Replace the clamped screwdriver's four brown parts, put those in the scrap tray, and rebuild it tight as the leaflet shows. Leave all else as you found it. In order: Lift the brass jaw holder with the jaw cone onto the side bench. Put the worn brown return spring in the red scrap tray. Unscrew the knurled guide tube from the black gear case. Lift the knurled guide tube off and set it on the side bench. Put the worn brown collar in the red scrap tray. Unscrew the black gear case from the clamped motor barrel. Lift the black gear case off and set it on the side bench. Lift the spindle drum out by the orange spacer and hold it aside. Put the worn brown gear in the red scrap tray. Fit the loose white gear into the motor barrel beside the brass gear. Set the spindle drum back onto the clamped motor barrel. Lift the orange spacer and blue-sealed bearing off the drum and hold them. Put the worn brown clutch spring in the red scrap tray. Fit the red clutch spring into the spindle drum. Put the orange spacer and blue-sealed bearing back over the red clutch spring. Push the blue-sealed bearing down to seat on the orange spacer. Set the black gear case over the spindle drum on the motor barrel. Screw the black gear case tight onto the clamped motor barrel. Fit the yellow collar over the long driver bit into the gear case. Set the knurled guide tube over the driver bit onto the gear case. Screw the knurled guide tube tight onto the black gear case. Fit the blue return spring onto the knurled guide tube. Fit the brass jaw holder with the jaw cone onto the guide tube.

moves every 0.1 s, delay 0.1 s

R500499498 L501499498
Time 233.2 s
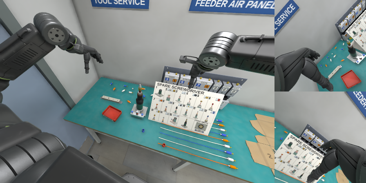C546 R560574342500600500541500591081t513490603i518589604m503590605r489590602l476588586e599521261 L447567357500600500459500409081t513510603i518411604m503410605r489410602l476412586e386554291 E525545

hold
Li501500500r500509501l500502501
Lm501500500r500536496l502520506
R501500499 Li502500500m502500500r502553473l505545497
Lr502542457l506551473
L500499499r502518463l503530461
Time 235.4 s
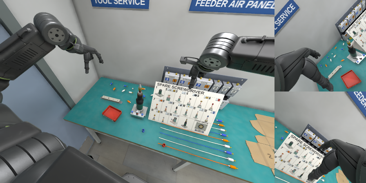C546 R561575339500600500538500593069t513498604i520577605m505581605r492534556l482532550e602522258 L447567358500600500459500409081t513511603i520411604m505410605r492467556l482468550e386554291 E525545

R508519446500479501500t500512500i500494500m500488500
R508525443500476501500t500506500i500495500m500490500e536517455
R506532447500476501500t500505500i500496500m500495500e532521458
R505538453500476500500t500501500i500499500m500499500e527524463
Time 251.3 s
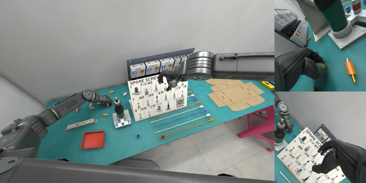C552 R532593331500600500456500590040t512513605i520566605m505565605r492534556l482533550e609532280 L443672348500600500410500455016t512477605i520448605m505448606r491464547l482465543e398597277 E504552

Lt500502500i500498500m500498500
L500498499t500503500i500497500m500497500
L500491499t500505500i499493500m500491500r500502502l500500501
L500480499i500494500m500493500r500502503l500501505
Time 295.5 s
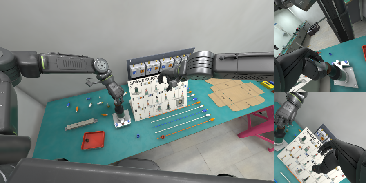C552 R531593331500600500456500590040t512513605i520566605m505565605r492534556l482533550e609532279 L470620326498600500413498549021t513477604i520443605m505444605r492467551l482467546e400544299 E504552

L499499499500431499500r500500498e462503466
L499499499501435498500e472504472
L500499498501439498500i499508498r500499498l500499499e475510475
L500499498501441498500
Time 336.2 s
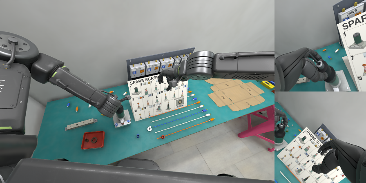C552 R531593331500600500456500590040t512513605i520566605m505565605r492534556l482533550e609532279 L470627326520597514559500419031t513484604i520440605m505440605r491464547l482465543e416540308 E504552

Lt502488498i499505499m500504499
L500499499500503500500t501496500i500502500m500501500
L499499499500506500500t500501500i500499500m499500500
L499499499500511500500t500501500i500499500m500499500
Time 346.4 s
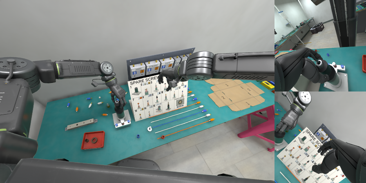C553 R531593331500600500456500590040t512513605i520566605m505565605r492534556l482533550e609532279 L471627326484597483429500571046t512490604i520431606m505431605r492466555l482467550e417552309 E504552

L501498497501581501500e598444519
L498497498501581502500e587450507
L495497498501581502500e568461499
L494498497501581502500e551470495
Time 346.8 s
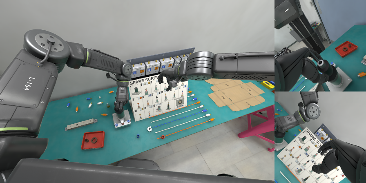C553 R531593331500600500456500590040t512513605i520566605m505565605r492534556l482533550e609532279 L472627325478597499498500600046t512490604i520431606m505431605r492466555l482467550e438540314 E504552

L494499497501580502500e537474493
L495499498501562501500e524481494
L496499499501539501500e515486495
Le506494498
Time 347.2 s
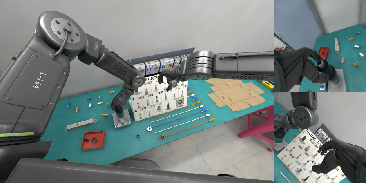C552 R531593331500600500456500590040t512513605i520566605m505565605r492534556l482533550e609532279 L471627325485597518576500565046t512490604i520431606m505431605r492466555l482467550e452530312 E504552

L498499500
hold
hold
L498499499501499500500t500498500i500501500m500501500
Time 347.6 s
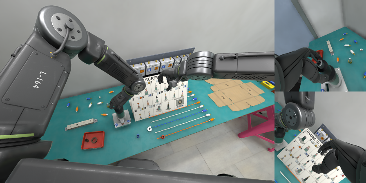C552 R531593331500600500456500590040t512513605i520566605m505565605r492534556l482533550e609532279 L471627325486597520582500557046t512490604i520431606m505431605r492466555l482467550e453529312 E504552

L498499499501497500500t500495500i500505500m500505500
L499500500500495500500t500495500
L499500500500492500500t500496500i500505500m500505500
L500500500500488500500t500496500i500506500m500505500
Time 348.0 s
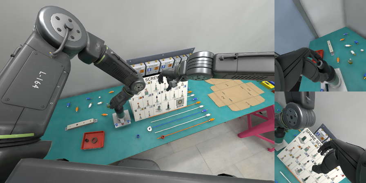C552 R531593331500600500456500590040t512513605i520566605m505565605r492534556l482533550e609532279 L470627326486597520580500559037t512486604i520436606m505436605r492466555l482467550e452529312 E504552

L500499500500480500500t500496500i500506500m500505500
L500499500500463500500t500496500i500501499m501500500e489513504
L501500501500444500500t501498500i500503499m500502499e482518505
L501500502500430499500t502493499i499506499m500504499r500500499l501500499
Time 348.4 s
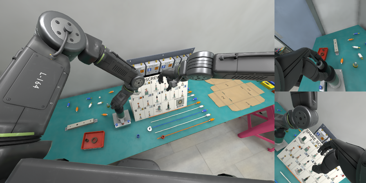C552 R531593331500600500456500590040t512513605i520566605m505565605r492534556l482533550e609532279 L471627326481597515563500578033t511483605i520438606m506437606r492466555l482467550e451532313 E504552

L500500503500423499500t503488498i499508499m499507498r500500497l501500498
L499499503500421499500t503487497i499509498m499507498e441528500
L499499503499420499500t503487497i499510498m499508498r500500498l501500498e428534494
L498499503499420500500m500507498r500500498l501500498e417540485
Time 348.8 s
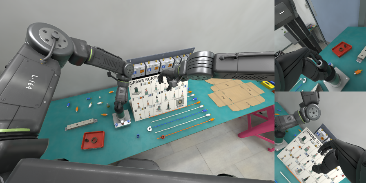C552 R531593331500600500456500590040t512513605i520566605m505565605r492534556l482533550e609532279 L471627326476597498486499599031t513482604i520439605m505439605r492466553l483467548e439538314 E504552

L496499502499419500500t501486497r500500498e412538474
L495499502499419500500m500505499r500500498l500500498e413534465
L494499502500419499500
L494499501500419499500r499500498l500500498
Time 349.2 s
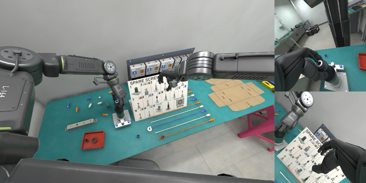C552 R531593331500600500456500590040t512513605i520566605m505565605r492534556l482533550e609532279 L471627326488597478410499544031t512482604i521439605m505440605r492466551l483467546e407551304 E504552

L495499500501421499500e443497456
L496499499501427499500r500499498l500499499e454494460
L497499499501435498500e468488469
L499499498501444498500e479489478
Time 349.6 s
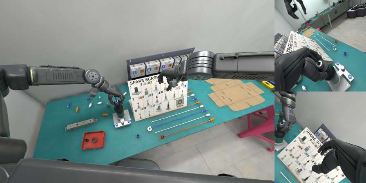C552 R531593331500600500456500590040t512513605i520566605m505565605r492534556l482533550e609532280 L469627327504597476404497472030t512482604i521439605m505439605r492466549l482467544e394550295 E504552

L501499496501452497500e484501482
Re498500501 L502500494501456498500t503486497r499499499l500499499e482522479
L501500494501448499500e481544475
L499499496502437500500e491546485
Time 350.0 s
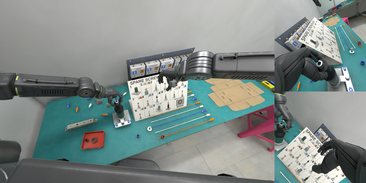C552 R531593331500600500456500590040t512513605i520566605m505565605r492534556l482533550e609532279 L470627325518597482437497423030t512482604i521439605m505439605r491465548l482466543e386553285 E504552

L498498498503426500500e505542501
L499498499504423499500e522533521
L501498499504434499500
L504498498503450499500e537499540
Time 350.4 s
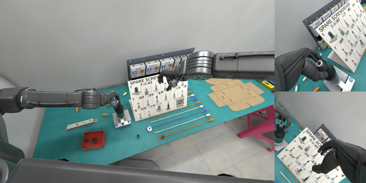C552 R531593331500600500456500590040t512513605i520566605m505565605r492534556l482533550e609532280 L470627326524597500509498400030t514482604i521439605m505439605r491464548l482465543e389564288 E504552

L504498497502464499500e547460549
Re501500500 L503498498502470500500e558433553
L500498499502473502500e565427548
L498498500501474503500e566435537
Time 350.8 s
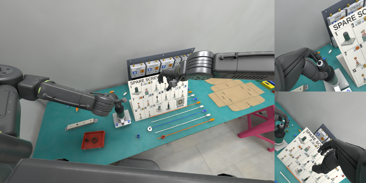C552 R532593331500600500456500590040t512513605i520566605m505565605r492534556l482533550e609532279 L471627325524597510545498411030t512482604i521439605m505439605r491464548l482465543e404551302 E504552

L498496500501481503500e550454523
L498494500e530472511
Le513486504
hold
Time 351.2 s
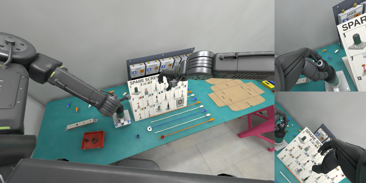C552 R531593331500600500456500590040t512513605i520566605m505565605r492534556l482533550e609531279 L470626326520597514559500419030t513482604i521439605m505440605r491464548l482465543e415539308 E504552

hold
L500499499500500500500
hold
hold
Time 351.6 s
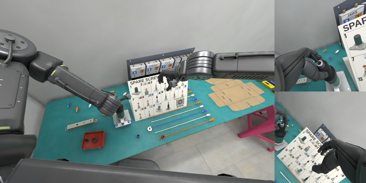C552 R531593331500600500456500590040t512513605i520566605m505565605r492534556l482533550e609532279 L470626326520597514559500419030t514482604i521439605m505440605r491464548l482465543e416539308 E504552

hold
L500497498t500485497i498510498m500506498r500499499l500499500
L501495498500502500500
L501494499500510500500
L500494499500521500500t501484496
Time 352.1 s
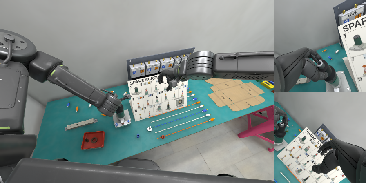C552 R531593331500600500456500590040t512513605i520566605m505565605r492534556l482533550e609532279 L470625326520597514559500419030t513482604i520439605m505440605r491464547l482465543e416539308 E504552

L499495500500540500500e453501474
L498494500500557500500e431512457
L498493501500569500500e423518446
L497493501501575500500e435515447
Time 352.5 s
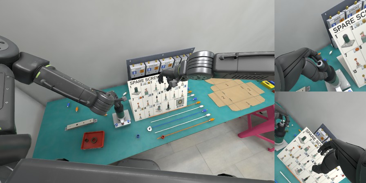C552 R531593331499600500456500590040t512513605i520566605m505565605r492534556l482533550e609531279 L470623325523597503520498402030t512482604i520439605m505440605r491464547l482465543e399540297 E504552

L498492501502573499500e459503461
L500492501502568497500e489481484
L502491503502556496500e507472500
L502491505502543496500e511478506
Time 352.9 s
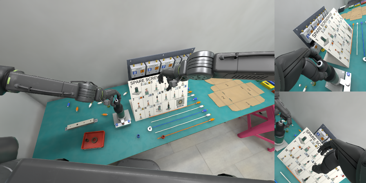C552 R532593331500600500456500590040t512513605i520566605m505565605r492534556l482533550e610531280 L470623324518597484445496416030t512482604i520439605m505440605r491464547l482465543e391538289 E504552

L502492507503533497500e504501504
L502491504503527498500e492521497
L502479500501520498500e485525490
L501464498e483519485
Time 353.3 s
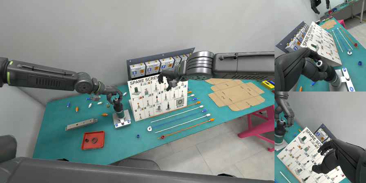C552 R531593331500600500456500590040t512513605i520566605m505565605r492534556l482533550e609531279 L470621326514597481421499439030t512482604i520439605m505440605r491464547l482465543e391537289 E504552

L500451498500506499500e485506483
L500445498
L500442498
L500442498
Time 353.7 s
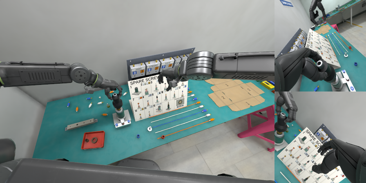C552 R532593331500600500456500590040t512513605i520566605m505565605r492534556l482533550e609531279 L470608326513597480415500448030t512482604i520439605m505440605r491464547l482465543e387541284 E504552

L500444498
L501449498
L505461494500503500500
L512474488500507500500
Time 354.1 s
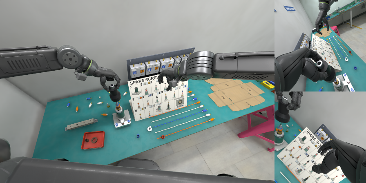C552 R532593331500600500456500590040t512513605i520566605m505565605r492534556l482533550e609531279 L470591326513597480414500448030t512482604i520439605m505440605r491464547l482465543e385537281 E504552

L522494477500513500500t503484496e510492511
L531512467500519500500
L534529458500523500500
L532540453500526500500
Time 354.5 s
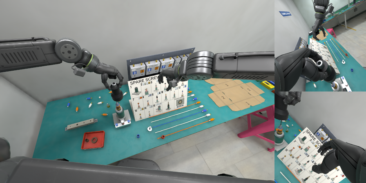C552 R532593331500600500456500590040t512513605i520566605m505565605r492534556l482533550e609531279 L477587319509597478408500461030t513482604i520439606m505440605r491464547l482465543e388535285 E504552

L523549451500527500500
L513554451500527500500e512521520
L501557453500527500500e509527515
L491559456499527500500e504530510
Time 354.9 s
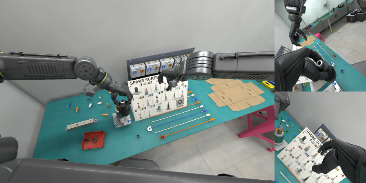C552 R531593331500600500456500590040t512513605i520566605m505565605r492534556l482533550e609531279 L484603305502597477401500489030t513482604i520439606m505440605r491464547l482465543e392541291 E504552

L482560459499528500500e501531506
L476560463500528500500
L473561466500528500500
L472562470500528500500
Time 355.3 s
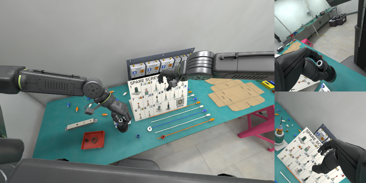C552 R531593331500600500456500590040t512513605i520566605m505565605r492534556l482533550e609531279 L479619294496597476401500515030t513482604i520439606m505440605r491464547l482465543e392548293 E504552

L474565474500527500500e509533507
L477566479500527500500t501485496e514534510
L484562486500522500500e515538508
L491554491500516500500e514538505
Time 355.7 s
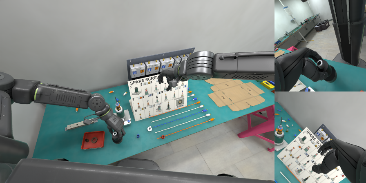C552 R532593331500600500456500590040t512513605i520566605m505565605r492534556l482533550e609531279 L470642285489597478411500546030t513482604i520439606m505440605r491464547l482465543e396562295 E504552

L496541495
L499528497501504500500
L500515498
L500507499
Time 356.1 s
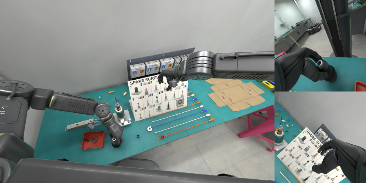C552 R531593331500600500456500590040t512513605i520566605m505565605r492534556l482533550e609531279 L469654283487597479417501555030t513482604i520439606m505440605r491464547l482465543e398569295 E504552

hold
hold
hold
hold
hold
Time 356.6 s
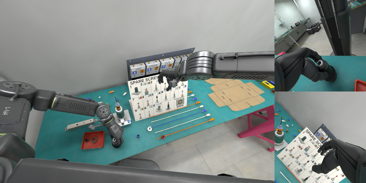C552 R531593331500600500456500590040t512513605i520566605m505565605r492534556l482533550e609531279 L469656283487597480417500555030t513482604i520439606m505440605r491464547l482465543e398570295 E504552

Rt500502500m500499500 L500499499t500492498i499505499m500503499
Rt501509499i500496500m500496499r500500499l501500499 L500498499t500499500i500501500m500501500
Rt500503500i500498500m500498500r500500499 Lt500501500i500499500m500499500
R498499499500499500500t500505499i500497500m500497499 Lt500501500i500498500m500498500
R486499498499496501500t500498500m500499500r500500501 Lt500501500i500497500m500497500
R471500497499491503500 L500496500t500502500i500497500m500497500
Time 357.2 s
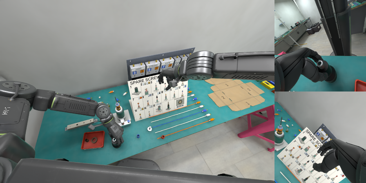C552 R531593331500600500455500590031t513519604i520563605m505562605r492534555l483533550e609531280 L468656283487597480417500555034t512485604i520437606m505438605r491464547l482465543e398570295 E504552

R453501495498486504500l500500501 L500487500t500506500i500494500m500493500r500502502l500502502
R440502495497481506500 L500476500r500501502l500501502
R432503493496479506500 L498467502500499500500r500502505l501502504
R428504493495478507500e455504536 L495463506500496500500
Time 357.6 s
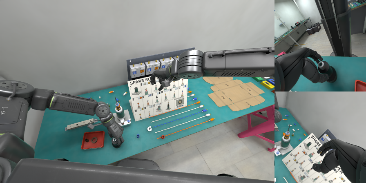C552 R517593330496600497443500582033t513517604i520562605m505562605r492534556l482533550e600532289 L469651284487597480417500555046t512490604i520431606m505432605r491465549l481466545e396567295 E504552

R427506493495478506500e451506535 L486462518500493500500l500500502e481477485
R427508493495477506500e448510534 L477463530500490500500r500500502l500500501e478477482
R427511494494477506500e447517532 L469467543500488500500l500500501
R429515494494477506500e446523529 L464472549499486500500r500500502l500500501
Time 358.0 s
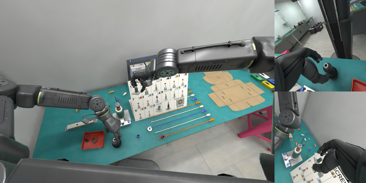C552 R495595328492599489425501566033t513517604i520562605m505562605r492534556l482533550e584534299 L464640290488597480413500549047t512491604i520431606m505431605r491466553l482467548e390560289 E504552

R435520494494479506500 L462478554499486500500r500500502l500500501
R444526495495481505500 L460481556500486500500l501500501
R460533496496485504500 L460485556500486500500r500500501l501500501
R476540497497489503500 L460487556500486501500
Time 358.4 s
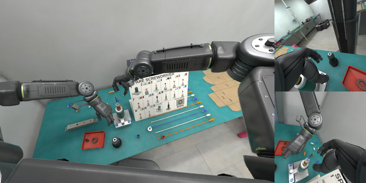C552 R475602326491598481412501547033t513517604i520562605m505562605r492534556l482533550e569544306 L452633307492597477406501535047t512491604i520431606m505431605r491466555l482467549e386557284 E504552

R490546498 L460491557500485501500l500500501
R497551498e491533502 L460494557500486501500e507499509
R500551498e491531501 L461499555501486501500e511501514
R501548498e492526500 L463503552501487501500
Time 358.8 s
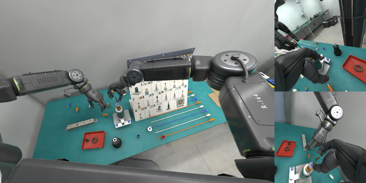C552 R471616326490597478408500540033t513517604i520562605m505562605r492534556l482533550e565555307 L440630325496597476402501520047t512491604i520431606m505431605r491466555l482467550e387557285 E504552

R501540498 L470509541501489501500
R501531498 L479513529501491501500
R501519499 L489511516
hold
